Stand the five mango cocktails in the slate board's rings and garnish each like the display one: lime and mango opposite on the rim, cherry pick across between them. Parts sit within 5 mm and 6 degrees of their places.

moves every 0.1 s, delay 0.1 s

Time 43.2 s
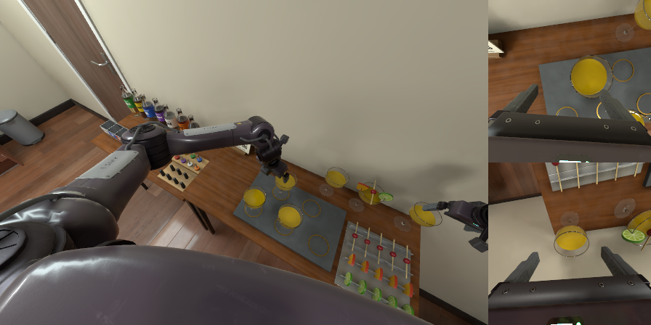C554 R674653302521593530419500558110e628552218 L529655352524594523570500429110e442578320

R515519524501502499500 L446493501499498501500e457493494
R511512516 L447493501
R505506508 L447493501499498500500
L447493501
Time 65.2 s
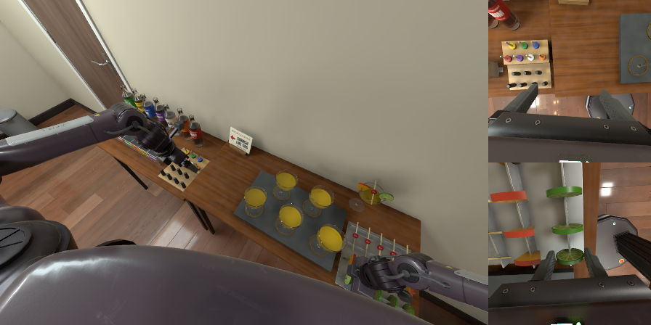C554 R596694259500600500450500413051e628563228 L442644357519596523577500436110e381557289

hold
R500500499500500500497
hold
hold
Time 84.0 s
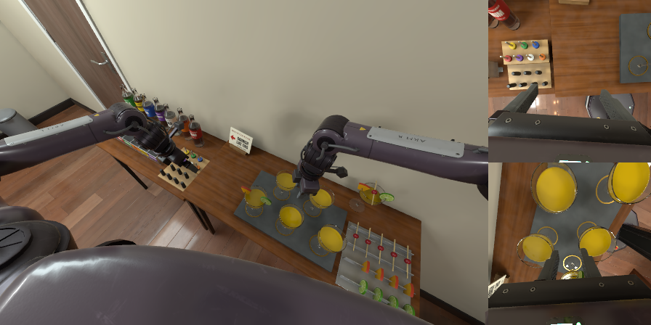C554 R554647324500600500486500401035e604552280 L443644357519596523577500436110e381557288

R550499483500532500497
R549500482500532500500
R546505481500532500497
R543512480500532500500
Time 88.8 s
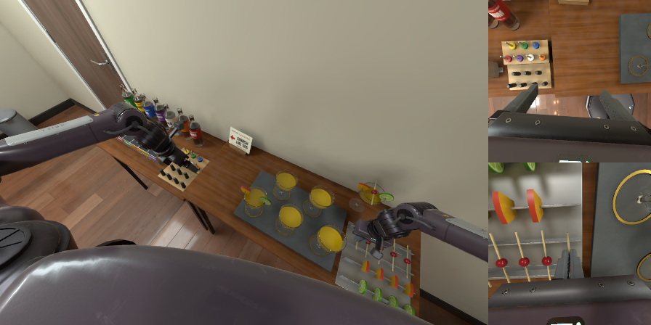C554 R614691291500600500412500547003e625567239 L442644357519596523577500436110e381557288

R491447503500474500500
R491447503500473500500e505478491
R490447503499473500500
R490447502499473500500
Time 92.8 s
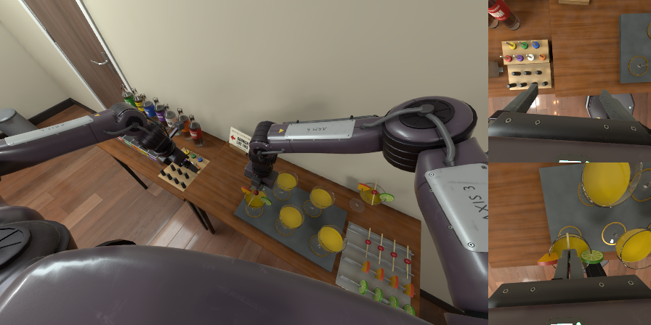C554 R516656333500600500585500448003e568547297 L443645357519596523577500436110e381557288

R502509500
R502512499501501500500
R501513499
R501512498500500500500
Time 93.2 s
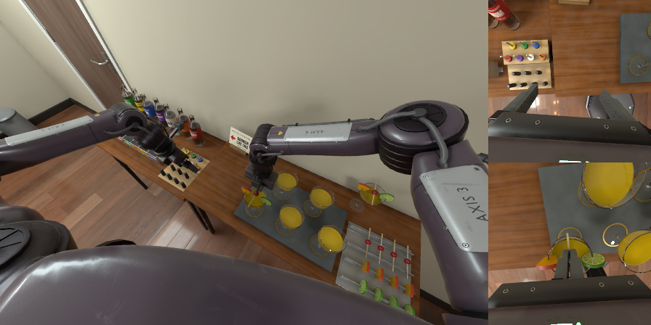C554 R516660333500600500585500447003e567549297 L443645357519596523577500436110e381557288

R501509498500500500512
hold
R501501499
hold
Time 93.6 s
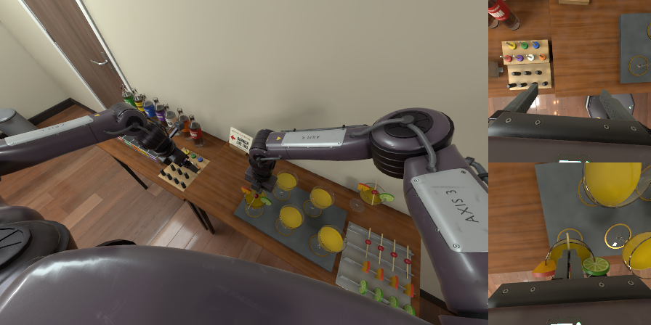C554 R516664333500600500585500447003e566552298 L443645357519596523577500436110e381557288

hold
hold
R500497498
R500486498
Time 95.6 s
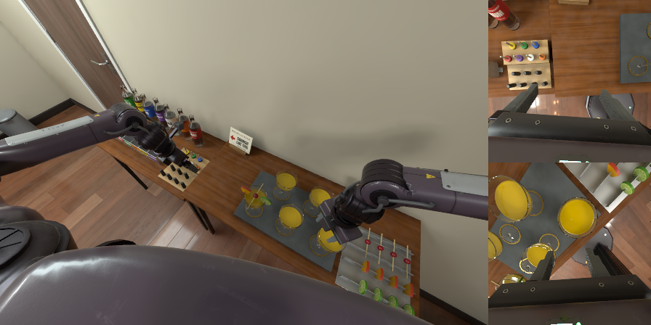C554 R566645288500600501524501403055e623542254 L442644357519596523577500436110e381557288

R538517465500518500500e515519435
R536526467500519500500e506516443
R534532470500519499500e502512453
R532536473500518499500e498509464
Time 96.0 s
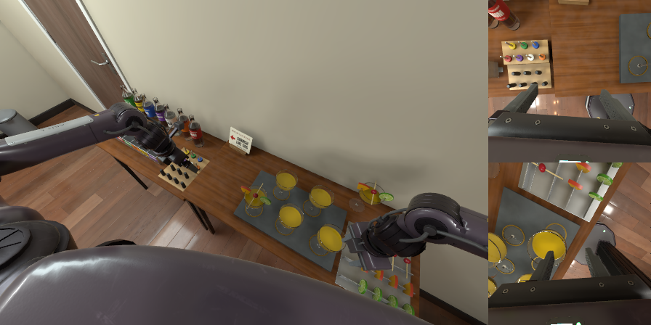C554 R581651275500600500500500400055e630550226 L442644357519596523577500436110e381557289

R530539474500518500500
R529539475500518500500
R528538475500517500500
R526535476500516500500
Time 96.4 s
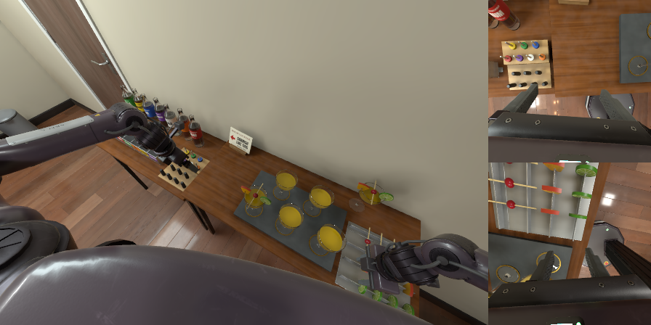C554 R596670261500600500469500405055e629552213 L442645357519596523577500436110e381557289

R522530479501514500500
R514520486501509500500
R507510493500504500500
R502503497500502500500
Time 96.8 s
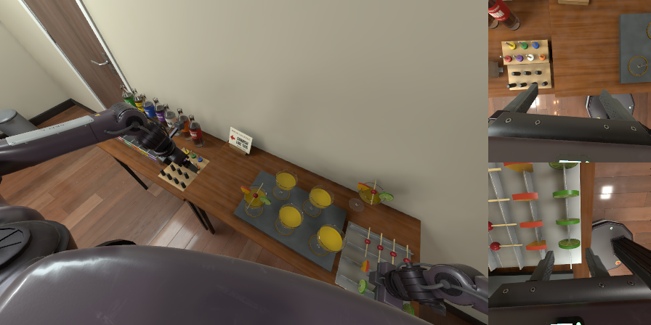C554 R605682253500600500452500412055e628553212 L442644357519596523577500436110e381557289

hold
hold
hold
hold
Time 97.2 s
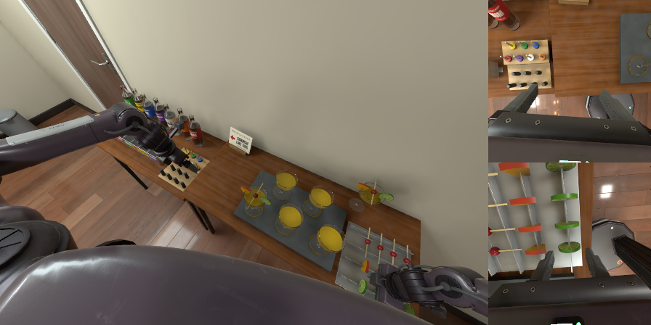C554 R606684252500600500449500414055e629554212 L442645357519596523577500436110e381557289

hold
R499499500
R498500501
hold
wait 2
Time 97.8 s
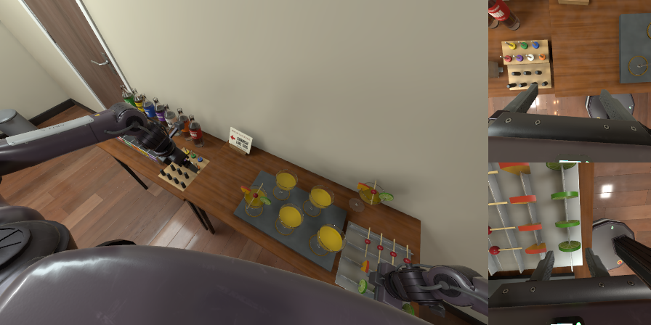C554 R606684253500600500449500414055e629554213 L442645357519596523577500436110e381557289

R500504498
R501510498500499500500
R501515499e500509511
R500518499
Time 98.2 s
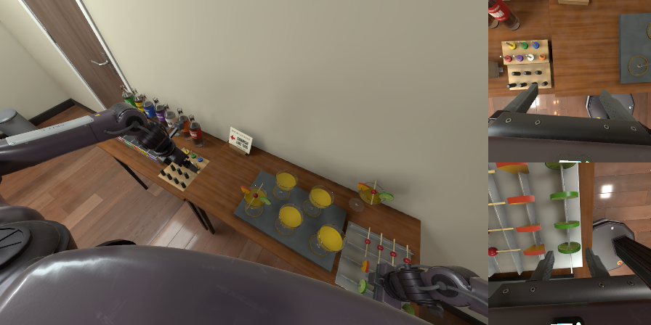C554 R606686253500600500450500413055e629555215 L442644357519596523577500436110e381557289

R499518499
R500514500
R500507499
hold
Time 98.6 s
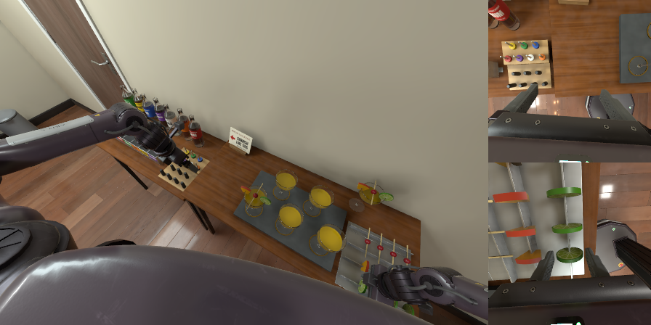C554 R606694252500600500450500413055e629559220 L442645357519596523577500436110e381557289

hold
R499499499500500500497
hold
R500500500
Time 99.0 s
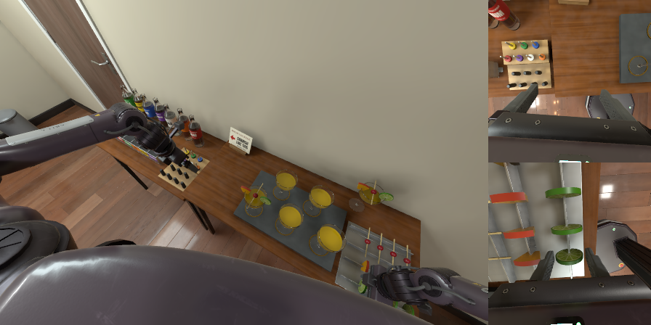C554 R606694252500600500450500413055e629560220 L442645357519596523577500436110e381557289

R500500499500500500496
hold
R500499499500500500497
hold
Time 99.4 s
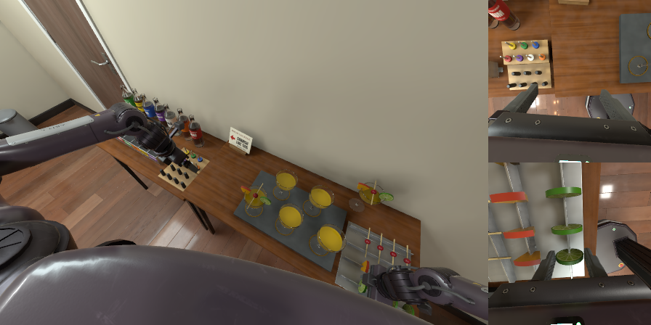C554 R606694252500600500450500413050e629560220 L442645357519596523577500436110e381557289

hold
R499500499500500500497
hold
R500500499500500500496
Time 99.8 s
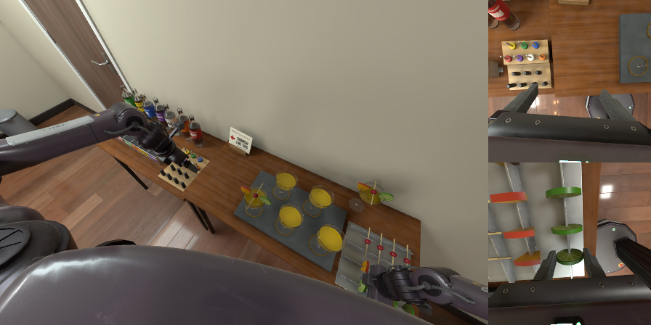C554 R606694252500600500450500413047e629560220 L442645357519596523577500436110e381557289

R500499499500500500509
hold
R500500499500500500497
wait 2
R499499499501500500509
hold
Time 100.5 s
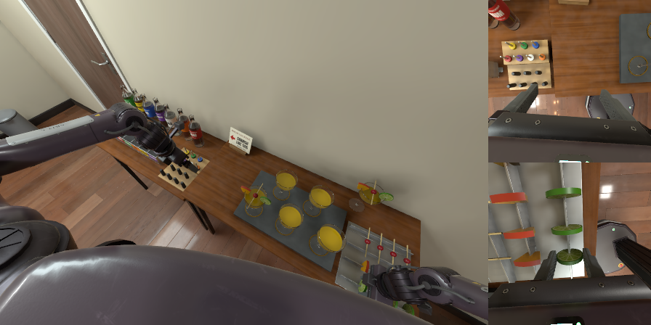C554 R606694252500600500450500413046e629560220 L442645357519596523577500436110e381557289

R500500499500500500500
hold
hold
hold
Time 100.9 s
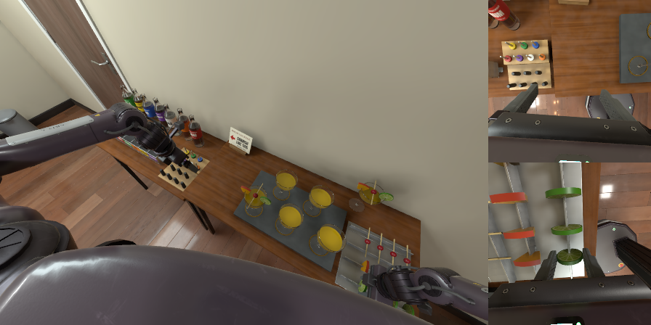C554 R606694252500600500450500413046e629560220 L442645357519596523577500436110e381557289

hold
R499487499
R499473501500499500500
R496462507500495500500
R490456515500489500500
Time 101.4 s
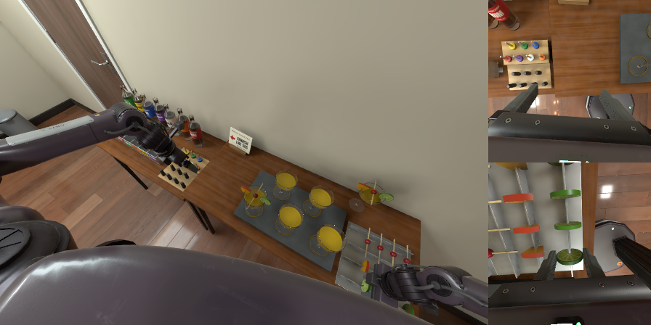C554 R606687253500600500451500413046e629556216 L442645357519596523577500436110e381557289

R486455523500484500500
R484457527500481500500
R483458530500480500500
R482460532499479500500
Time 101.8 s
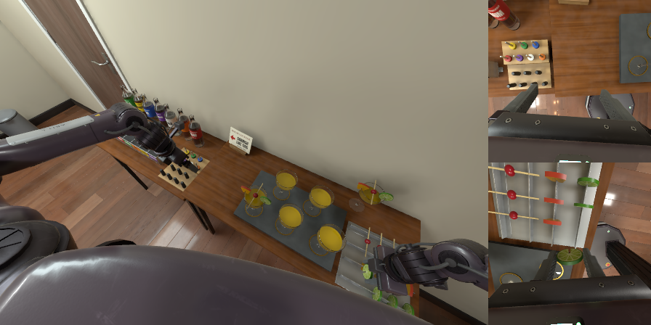C554 R600667264500600501474500403046e629552211 L442645357519596523577500436110e381557289

R479466534499478499500
R477472537500478499500
R475480542500478500500e500501551
R474487544500479501500
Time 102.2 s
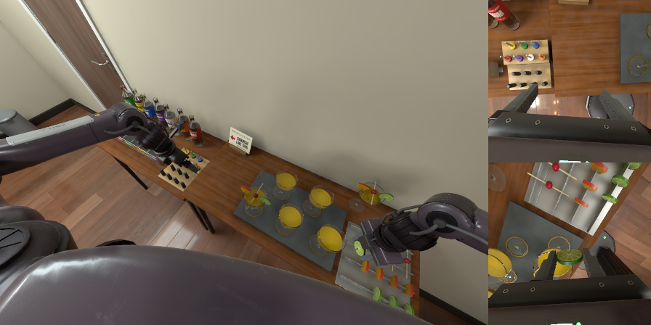C554 R591654280500600500507500400046e630553222 L442645357519596523577500436110e381557289

R474493546500479500500
R473498545500480500500
R472500546501480500500
R473501545501480500500
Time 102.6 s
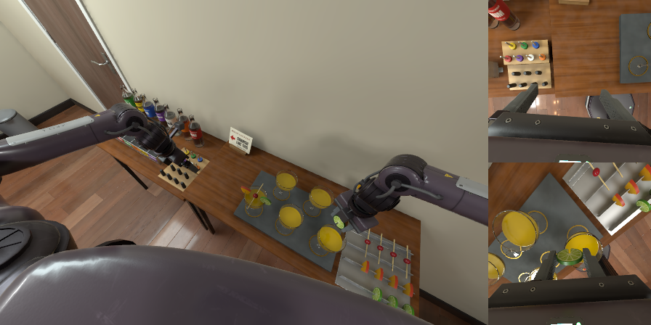C554 R581652298500600499534499406046e626555246 L442645357519596523577500436110e381557288

R473502545501480500500
R473503545501480500500e470499547
R474504545501480500500e466499545
R475505545500481500500
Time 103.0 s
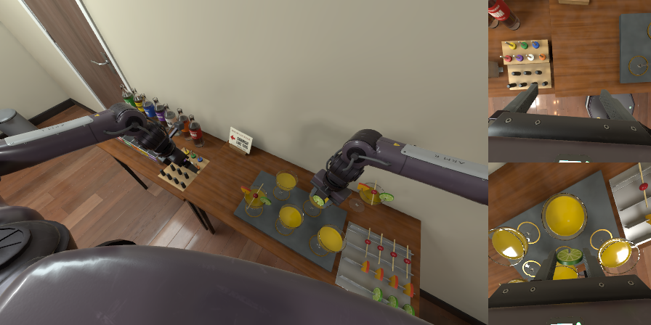C554 R568653321500600500564500423046e615555268 L442644357519596523577500436110e381557288

R475506543500481500500
R477507539501482500500
R484505527501487500500
R491502515501493500500
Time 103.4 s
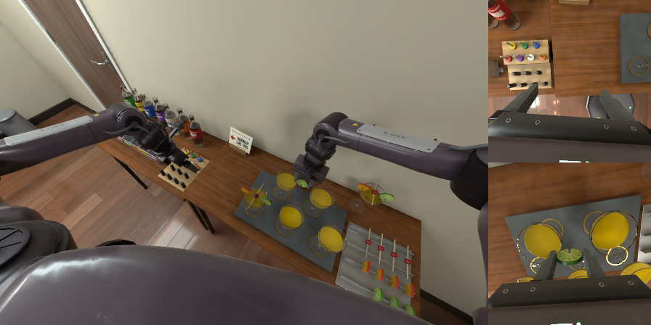C554 R558656339500600499583499444046e600556283 L443644357519596523577500436110e381557288

R498500506
R501500500
R501500498500500501500
hold
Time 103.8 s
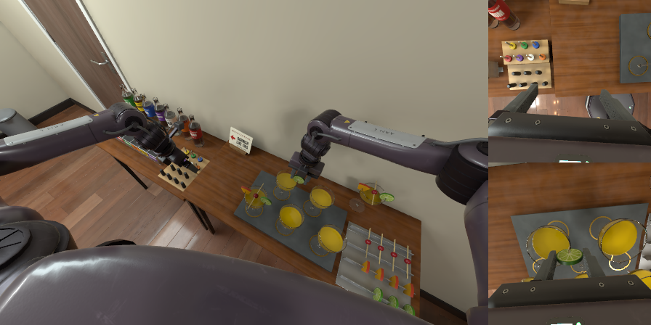C554 R556656342500600500585500447046e595557286 L443644357519596523577500436110e381557288

hold
R501501499
R502504499
R503507499
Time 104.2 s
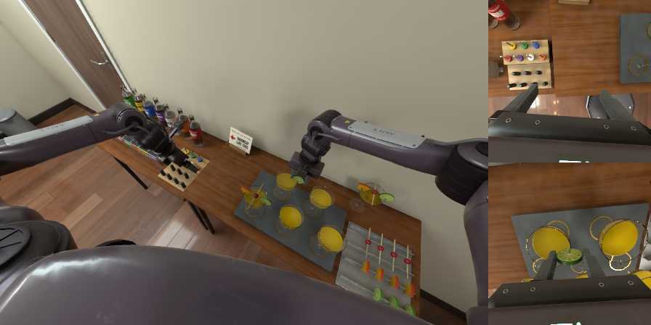C554 R556656342500600500585500447046e595557286 L443644357519596523577500436110e381557288

R502508499
R501509498
R501510498
R501509498
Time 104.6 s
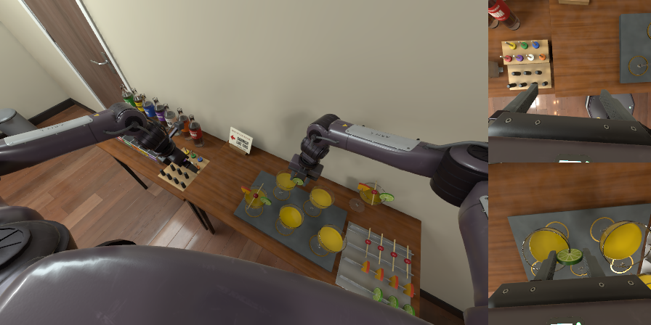C554 R557661342500600500585500447046e594559286 L443644357519596523577500436110e381557288

R501506498500500499510
R501503499
hold
hold
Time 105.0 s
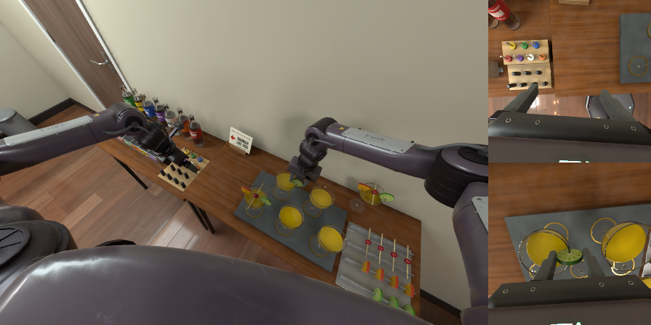C554 R557663342501600500585499447046e593560287 L443644357519596523577500436110e381557288

hold
hold
R500497498
R500486498
R502475498501501500497
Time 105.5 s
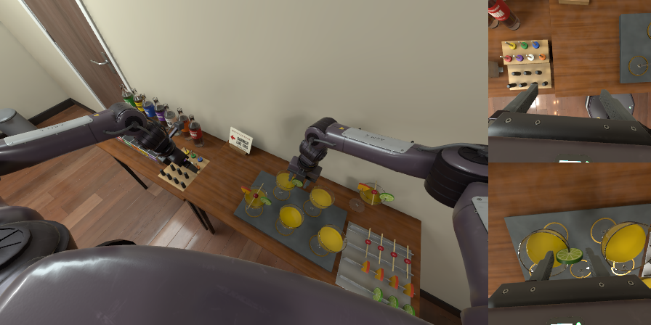C554 R557663342501600500585499447056e593560287 L443644357519596523577500436110e381557288

R509472495500503500500
R516476490500507501500
R530484482500514501500
R542493475500519500500
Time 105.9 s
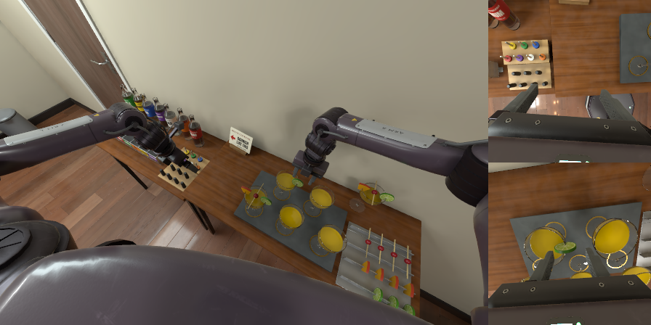C554 R560652341500600500582500443056e599555284 L443644357519595523577500436110e381557288

R546497471500522500500e531497472
R544499468500523500500
R540501464500521500500
R535505460500520500500
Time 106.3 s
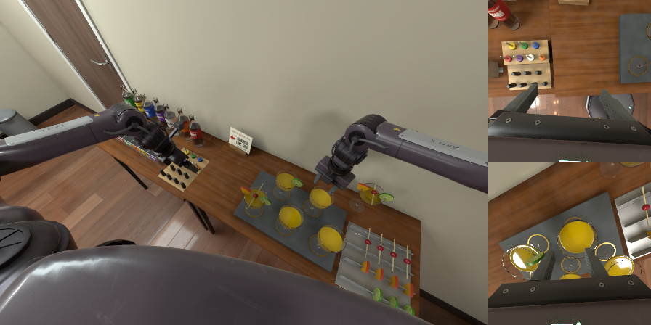C554 R578651329500600501560500420053e614554270 L442645357519596523577500436110e381557288

R530512458500521500500
R526519457499523500500
R524524457499524500500
R523526459500523500500
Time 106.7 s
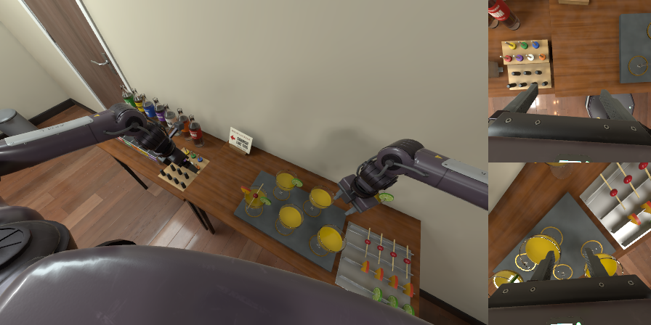C554 R592656311500600500531500405053e624556252 L442645357519596523577500436110e381557288

R523527459500522500500
R522528458500522500500
R522528459501522500500
R522527459501522500500
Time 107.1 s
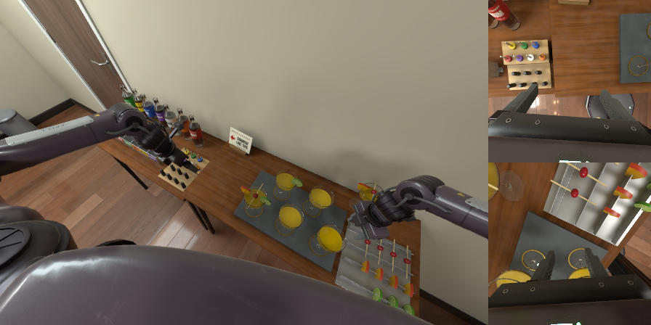C554 R601668293500600500496500400053e628559236 L442645357519596523577500436110e381557288

R522527459500521500500
R521526460500521500500
R518522466500518500500
R514517473500514500500
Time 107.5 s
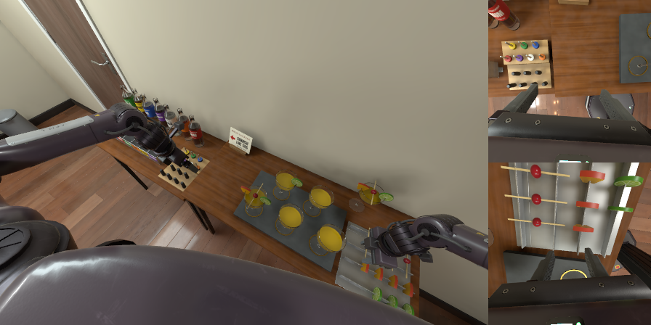C554 R611680276501600500464500407053e629559224 L442645357519596523577500436110e381557289

R509511483500509500500
R504505492500505500500
R500501497
hold
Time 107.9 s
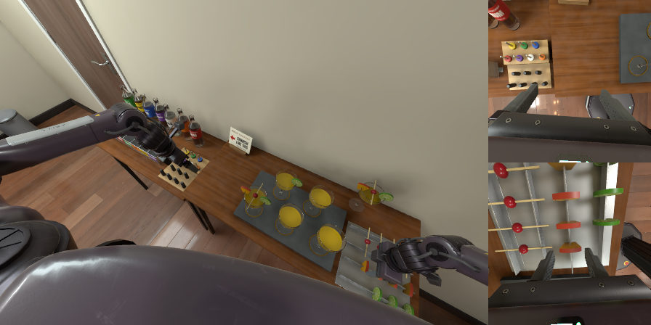C554 R615686268500600500451500413053e629559221 L442645357519596523577500436110e381557289

hold
R499503499
R498506499501499501500
R498510499
